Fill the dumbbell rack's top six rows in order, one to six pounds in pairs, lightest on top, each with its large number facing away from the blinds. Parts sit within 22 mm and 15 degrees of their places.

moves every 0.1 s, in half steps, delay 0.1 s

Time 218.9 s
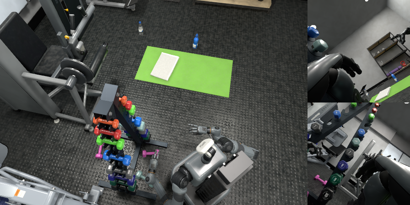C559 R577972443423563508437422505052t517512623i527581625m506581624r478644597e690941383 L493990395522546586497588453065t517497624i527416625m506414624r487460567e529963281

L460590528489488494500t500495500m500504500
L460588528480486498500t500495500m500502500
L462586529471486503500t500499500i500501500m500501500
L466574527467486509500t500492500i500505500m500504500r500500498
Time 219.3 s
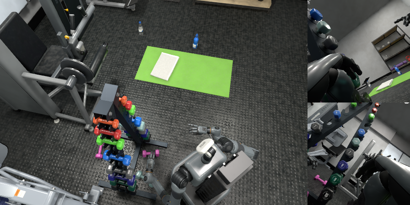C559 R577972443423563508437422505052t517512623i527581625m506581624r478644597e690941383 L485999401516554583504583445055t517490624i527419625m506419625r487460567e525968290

L469566524468488511500t499500500i500501500m500501500r500501500
L474556520469490513500t500499500i500499500m500499500r500500501
L477548518471490514500m500498500r500500501
L484540513479492511500
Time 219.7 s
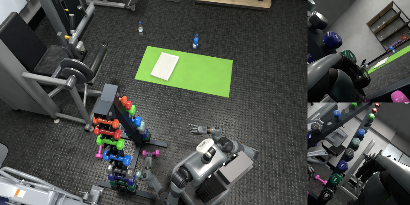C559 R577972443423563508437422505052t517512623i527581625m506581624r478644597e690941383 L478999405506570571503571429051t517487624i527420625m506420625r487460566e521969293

L489528509484494509500e498506512
L493514505491496504500
hold
hold
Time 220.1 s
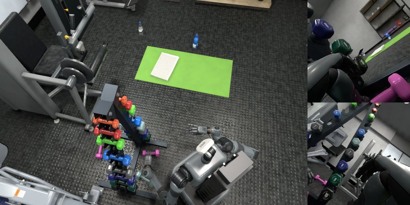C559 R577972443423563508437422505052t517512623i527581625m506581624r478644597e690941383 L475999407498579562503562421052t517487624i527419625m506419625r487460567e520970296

hold
L502516510494500500500
L504534520487502501500
L506546530485502500500
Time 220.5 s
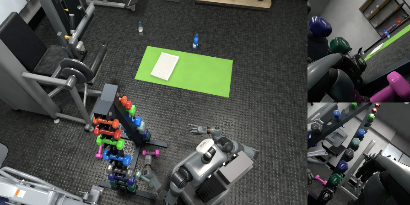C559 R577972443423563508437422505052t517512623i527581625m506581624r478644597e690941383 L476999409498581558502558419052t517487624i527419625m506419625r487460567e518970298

L506554534483502501500
L505554533487502499500
L503548527493500499500
L503540523
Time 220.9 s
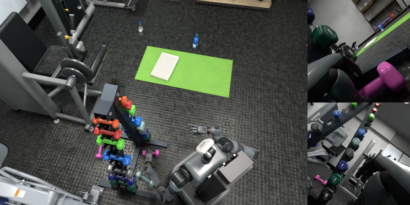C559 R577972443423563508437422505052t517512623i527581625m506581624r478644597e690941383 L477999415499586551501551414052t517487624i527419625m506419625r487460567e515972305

L500536522498500501500
L499530518
L500524515
L501514508
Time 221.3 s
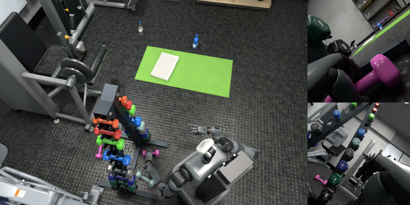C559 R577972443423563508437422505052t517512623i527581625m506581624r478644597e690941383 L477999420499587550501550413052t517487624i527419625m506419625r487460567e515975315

hold
hold
hold
L497500499t500497500i500503500m500503500
L495500498t500495500i500505500m500505500
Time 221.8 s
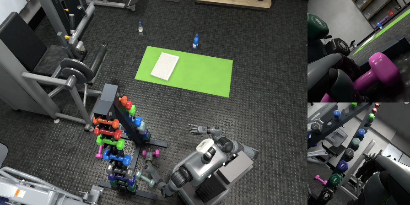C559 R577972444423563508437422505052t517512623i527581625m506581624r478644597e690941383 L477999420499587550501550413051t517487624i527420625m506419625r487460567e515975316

Lt500495500m500505500
Lt500496500i500505500m500505500
Lt500496500i500505500m500505500
Lt500496500i500505500m500505500
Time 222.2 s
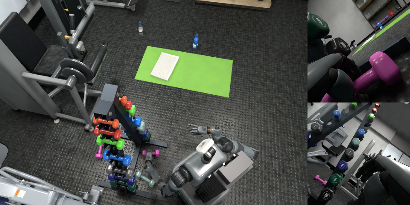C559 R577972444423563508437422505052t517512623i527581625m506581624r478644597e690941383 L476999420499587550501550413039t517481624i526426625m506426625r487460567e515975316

Lt500496500i500505500m500505500
Lt500496500i500505500m500505500
Lt500495500i500505500m500505500
Lt500495500i500505500m500505500
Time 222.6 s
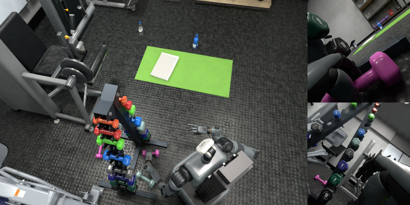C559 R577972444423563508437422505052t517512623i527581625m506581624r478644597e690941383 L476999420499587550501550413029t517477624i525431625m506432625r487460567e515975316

Lt500495500i500505500m500505500
Lt500499500i500501500m500501500
Lt501488497i500505498m500505498r500500499
Lt502477492i499510496m500510495r500500497
Lt503469489i499515495m500514494
Lt503471489r500500497
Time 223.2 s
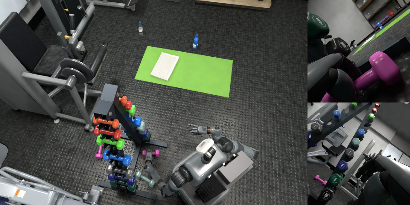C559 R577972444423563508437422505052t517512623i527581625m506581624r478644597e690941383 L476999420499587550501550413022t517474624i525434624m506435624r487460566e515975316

Li499515495m500514494r500500497
Lr500500497
Lr500500497
hold
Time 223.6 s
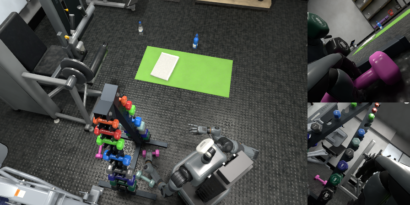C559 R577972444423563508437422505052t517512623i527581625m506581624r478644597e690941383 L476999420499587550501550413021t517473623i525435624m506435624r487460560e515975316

Lr500499497
hold
hold
L500496500r500499498
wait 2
L500476500
L500456500
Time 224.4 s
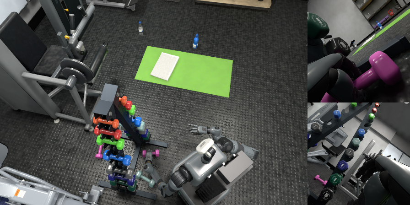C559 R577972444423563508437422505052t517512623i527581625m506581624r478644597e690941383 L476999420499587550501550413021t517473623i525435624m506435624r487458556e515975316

L499426503507500501500
L499406503513500501500
L498386496518500501500
L498380494520500500500
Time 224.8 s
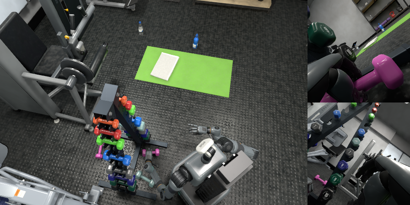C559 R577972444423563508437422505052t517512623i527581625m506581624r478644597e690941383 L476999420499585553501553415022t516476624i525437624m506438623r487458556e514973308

L499386498520500500500
L501406497517502499500
L501426497515502500500e512498486
L500444500511500500500e511500495
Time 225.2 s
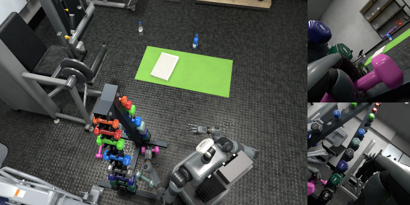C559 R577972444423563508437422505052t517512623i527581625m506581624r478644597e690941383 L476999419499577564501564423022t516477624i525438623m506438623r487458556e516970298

L500468500e501500497
Le495498498
Le496498500
Le496498500
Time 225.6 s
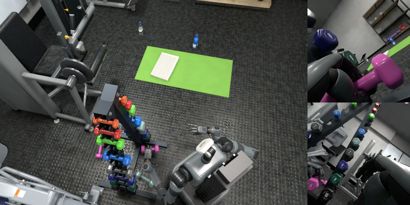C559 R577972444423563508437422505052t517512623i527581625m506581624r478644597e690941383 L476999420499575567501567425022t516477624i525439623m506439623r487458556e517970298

Le493498499
Le493498499
Le493498499 B498500500
Le493498499 B490500496
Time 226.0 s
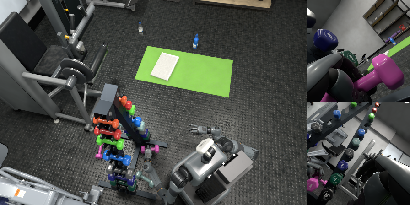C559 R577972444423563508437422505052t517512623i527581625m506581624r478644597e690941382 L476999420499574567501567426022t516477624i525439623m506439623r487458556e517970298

Le493498499 B475500492
Le495498498 B460500491
Le495498498 B453499496
L500492496e494498496 B456499496
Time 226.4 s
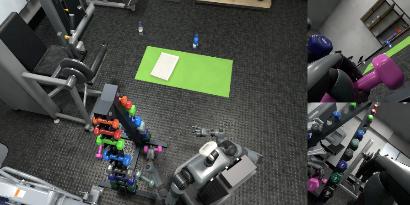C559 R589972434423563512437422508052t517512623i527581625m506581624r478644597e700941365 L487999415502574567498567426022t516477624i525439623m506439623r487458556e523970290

Le493498499 B467499496
B483499500
hold
hold
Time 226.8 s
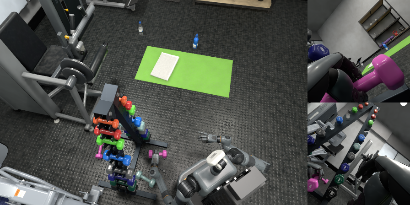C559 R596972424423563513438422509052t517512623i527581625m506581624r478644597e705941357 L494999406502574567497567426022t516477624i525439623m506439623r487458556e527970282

hold
hold
hold
hold
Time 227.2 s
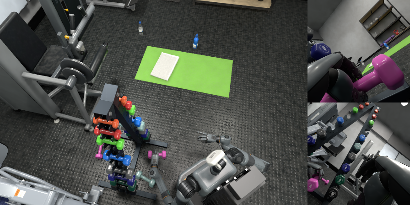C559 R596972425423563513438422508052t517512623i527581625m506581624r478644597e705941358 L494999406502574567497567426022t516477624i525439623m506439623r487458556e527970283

hold
hold
hold
B500500500
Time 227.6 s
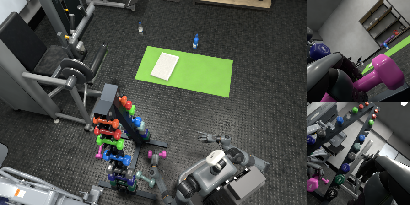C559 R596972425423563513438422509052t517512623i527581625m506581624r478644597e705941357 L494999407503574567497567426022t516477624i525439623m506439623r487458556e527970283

R502496499 L501486497
R502488499e500490500 L501478497e498486494
R500480500e500480500 L499470498e498476494
R500472500e498472501 L499462498e497466497
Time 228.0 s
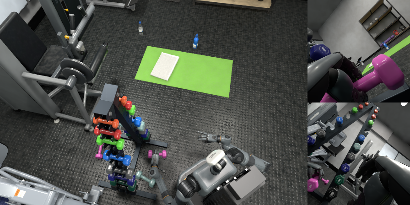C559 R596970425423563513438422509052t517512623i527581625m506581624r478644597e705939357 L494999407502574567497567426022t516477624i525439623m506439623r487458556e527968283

R500464500e500464500 L501456497e496460495
R502454499e500456500 L501444497e495454493
R502448499e502454499 L498438496e492450490
R501446497e503452501 L498434496e491450489
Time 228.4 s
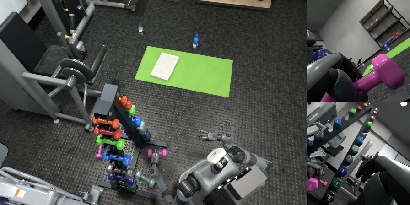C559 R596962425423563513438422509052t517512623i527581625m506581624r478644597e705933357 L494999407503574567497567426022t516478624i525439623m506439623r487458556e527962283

R499452498e503456501 L501442497e492452492
R500458500e500460500 L502448499e496456495
R500458500e500460500 L499450498e496456495
R502460499e499460498 L499450498e496456495
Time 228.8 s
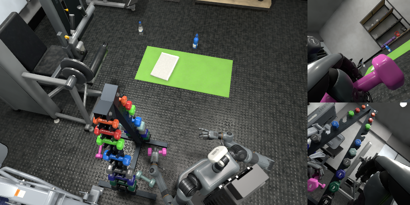C559 R596951425423563513438422509052t517512623i527581625m506581624r478644597e706921358 L494994407502575567497567426022t516478624i525439623m506439623r487458556e526950282

R501458497e499458498 L501448497e496454495
R502456499e500458500 L501448497e496454495
R502458499e500458500 L501448497e496454495
R502456499e500458500 L499446498e495454493
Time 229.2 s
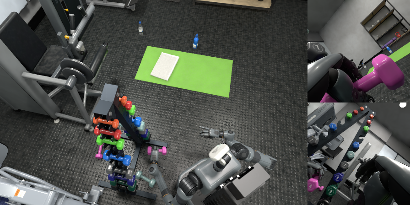C559 R596943425423563513438422509052t517512623i527581625m506581624r478644597e706914357 L494986407502574567497567426022t516478624i525439623m506439623r487458556e527943282

R499458498e500460500 L501448497e495456493
R500460500e500460500 L498450496e496456495
R502458499e500458500 L500450496e496454495
R502458499e499458498 L501448497e496454495
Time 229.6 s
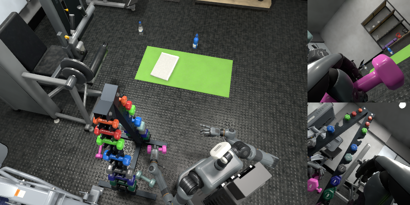C559 R596934425423563513438422509052t517512623i527581625m506581624r478644597e706905358 L494977407502575567497567426022t516478624i525439623m506439623r487458556e526935282

R501456497e500458500 L501446497e496454495
R502454499e500458500 L501446497e495454493
R502458499e500460500 L501450497e496456495
R502460499e500460500 L501450497e496456495
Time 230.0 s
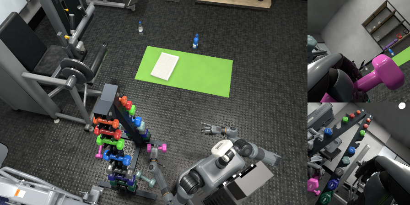C559 R596924425423563513438422509052t517512623i527581625m506581624r478644597e706894357 L494967407502574567497567426022t516478624i525439623m506439623r487458556e527923282

R502460499e500460500 L499450498e496456495
R502460499e500460500 L499448498e496456495
R501458497e500460500 L500450496e495454493
R501458497e500460500 L500448496e495454493
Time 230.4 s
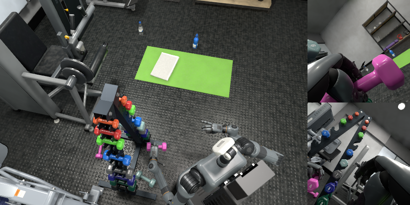C559 R596915425423563513438422509052t517512623i527581625m506581624r478644597e706885357 L494958407502574567497567426022t516478624i525439623m506439623r487458556e526914282

R502458499e500460500 L501448497e495456493
R502460499e500462500 L501450497e496456495
R502460499e498460501 L501452497e496456495
R502464499e497462499 L501456497e499456498
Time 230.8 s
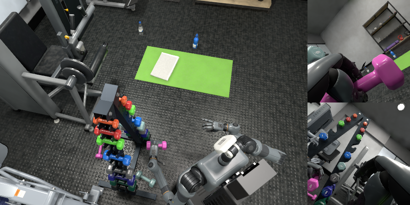C559 R596908425423563513438422509052t517512623i527581625m506581624r478644597e706878357 L494950407502574567497567426022t516478624i525439623m506439623r487458556e526908282

R502472499e496466500 L501462497e502460499
R502480499e497476499 L501468497e502474504
R502488499e500488500 Le498488501
hold
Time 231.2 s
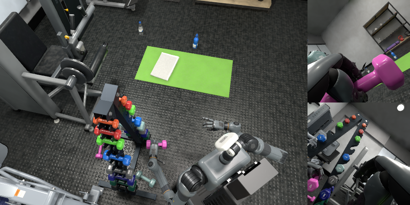C559 R596902425423563513438422509052t517512623i527581625m506581624r478644597e705871357 L494945407503574567497567426022t516478624i525439623m506439623r487458556e528901284

L500488496
hold
hold
hold
R501496497 L501486497
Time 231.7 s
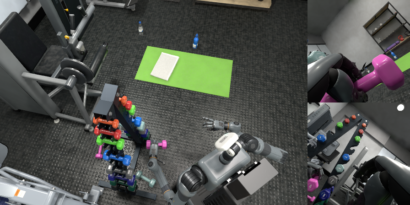C559 R596902425423563513438422509052t517512623i527581625m506581624r478644597e705871357 L494945407502574567497567426022t516478624i525439623m506439623r487458556e528901283

R501484497e500486500 L501474497e491478493
R502470499e500470500 L501460497e491462493
R502458499e500458500 L501446497e493454494
R502448499e503454501 L500438496e492450490
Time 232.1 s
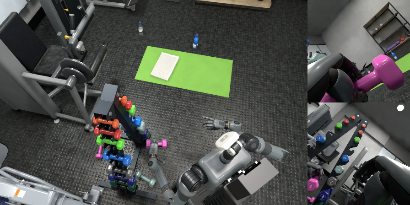C559 R596896425423563513438422509052t517512623i527581625m506581624r478644597e705866357 L494939407503574567497567426022t516478624i525439623m506439623r487458556e527895283

R502448499e503454501 L500438496e492450490
R501452497e502456499 L500442496e492452492
R501456497e500458500 L503448497e496454495
R502456499e500458500 L501446497e496454495
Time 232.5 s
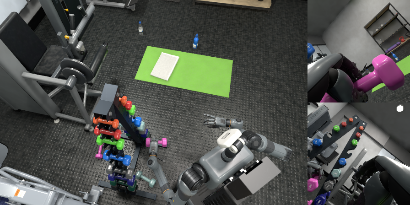C559 R596887425423563513438422509052t517512623i527581625m506581624r478644597e706858357 L494930407502575567497567426022t516478624i525439623m506439623r487458556e527887282

R502458499e500460500 L501448497e496454495
R502458499e499458498 L501448497e496454495
R503456497e500458500 L501448497e496454495
R503456497e500458500 L501448497e496456495
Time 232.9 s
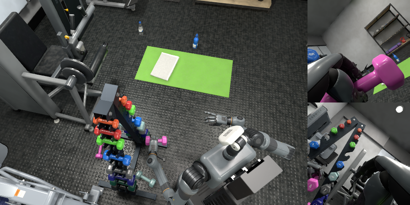C559 R596877425423563513438422509052t517512623i527581625m506581624r478644597e706847357 L494920407502575567497567426022t516478624i525439623m506439623r487458556e527876282

R502464499e498462501 L501452497e498458496
R502476499e496472500 L501466497e500464500
hold
hold
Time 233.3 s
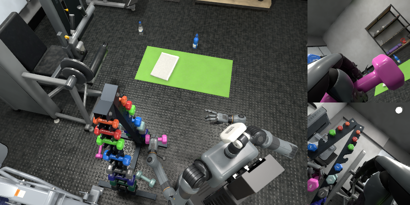C559 R596872425423563513438422509052t517512623i527581625m506581624r478644597e705841357 L494915407503574567497567426022t516478624i525439623m506439623r487458556e527870283

L500490496
hold
hold
L511504485493504499500
L522520474485508500500
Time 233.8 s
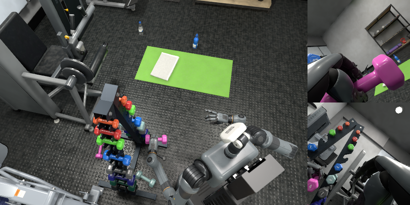C559 R596872425423563513438422509052t517512623i527581625m506581624r478644597e705841357 L494915407503575566497567425022t515477624i525439623m506439623r487458556e526870283

L531538461476510499500
L538546456471512499500
L545558451467514499500
L546558450467516499500
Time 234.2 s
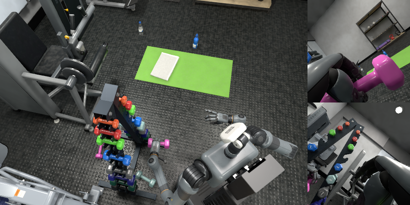C559 R596872425423563513438422509052t517512623i527581625m506581624r478644597e705841357 L501927398508586551491552415022t515477624i525439623m506439623r487458556e519864278

L544558449466516497500
L542560446464514498500
L537558443465514499500
L532554441465514499500
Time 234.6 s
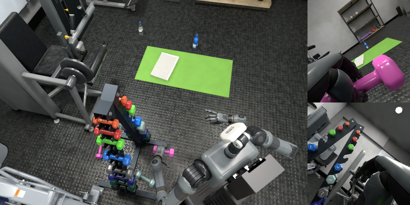C559 R596872425423563513438422509052t517512623i527581625m506581624r478644597e705841357 L511943386514595527481529406022t515477624i525439623m506439623r487458556e508858279

L518548434463514500500
L506540426464512502500e446462522
L489532416465510504500e453460517
L479524409466508506500e449450517
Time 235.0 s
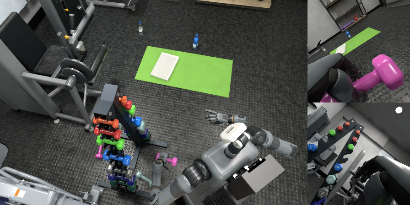C559 R596872425423563513438422509052t517512623i527581625m506581624r478644597e705841357 L515955371514599500472504404022t515476624i525437624m506437623r487458556e497851283

L463516407466506508500e449446517
L459510407468504507500e458450513
L455506408471504508500e465456510
L453502409471504508500e473460507
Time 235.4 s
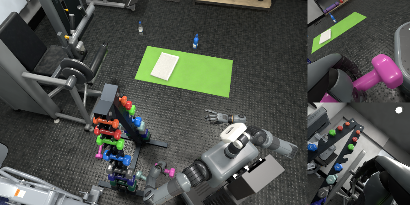C559 R596872425423563513438422509052t517512623i527581625m506581624r478644597e705841357 L507961349508597476469479407022t516474623i525435624m506436624r487458556e489841285

L449498413473504509500e476464506
L443492415475504508500e481468501
L435484417479502507500e486464488
L429472423483500507500e489462483
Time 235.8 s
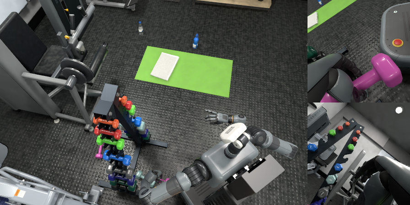C559 R596872425423563513438422509052t517512623i527581625m506581624r478644597e705841357 L497962332503591460468462413022t516472623i525434625m506434625r487458556e486836285

L425460434490498506500e493460477
L420450444494496507500e494454474
L416442448498496505500e497452471
L419440456502496506500e499460472
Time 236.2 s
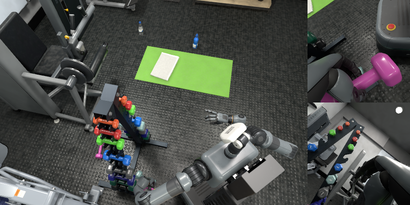C559 R596872424423563513438422509052t517512623i527581625m506581624r478644597e705841357 L478955315499587452472453416022t516471623i525433625m506433625r487458556e485826278

L416434459504496505500e500446474
L416428464506494504500
L414422471508494503500
L417418478512494502500
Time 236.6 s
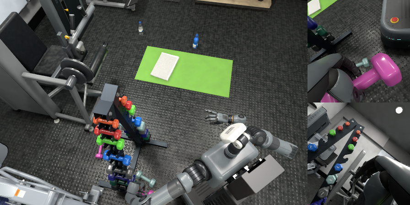C559 R596872424423563513438422509052t517512623i527581625m506581624r478644597e705841357 L463945308498589454476455414022t516471623i525433625m506433625r487458556e486818274

L424414490519494499500
L431406501525496498500
L437400515529496497500
L445398525534496492500
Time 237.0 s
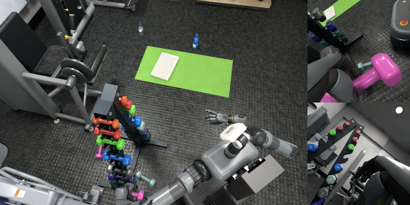C559 R596872424423563513438422509052t517512623i527581625m506581624r478644597e705841357 L444926306501595469479470407022t516471623i525433625m506433625r487458556e487808270

L452398531536496492500
L455400532536496492500
L458400535535496490500
L462402533535496490500
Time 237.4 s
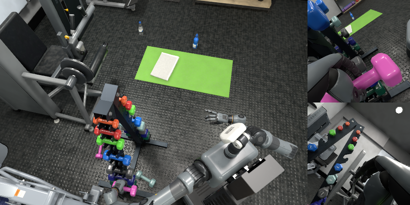C559 R596872424423563513438422509052t517512623i527581625m506581624r478644597e705841357 L434907313508600495480496402022t516471623i525433625m506433625r487458556e487806270

L464400532537498491500
L467398531537498491500
L474396530536500492500
L479396528536500492500
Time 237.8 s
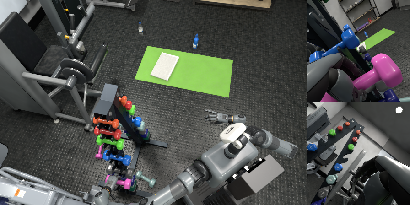C559 R596872424423563513438422509052t517512623i527581625m506581624r478644597e705841357 L427889321514597522483524405022t516473623i525434625m506434625r487458556e487808271

L483394527537500491500
L485392526537502491500
L487390527538502493500t504470489i499513496m500512495r500499500
L487390527536502494500
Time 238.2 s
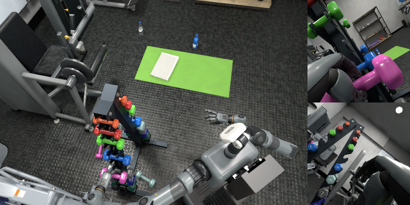C559 R596872424423563513438422509052t517512623i527581625m506581624r478644597e705841357 L423868328521586547484550415022t516475623i525437624m506437624r487458556e486810272

L489392526536502492500
L489394526536502492500
L493404525534502492500t505468489i499510497m500510496
L494412522530500494500
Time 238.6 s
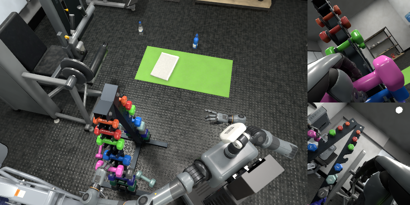C559 R596872424423563513438422509052t517512623i527581625m506581624r478644597e705841357 L420849334525572565486569429022t515476624i525438624m506437624r486457556e485811274

L496430517523500497500
L498448510514500498500
L500468504508500499500
hold
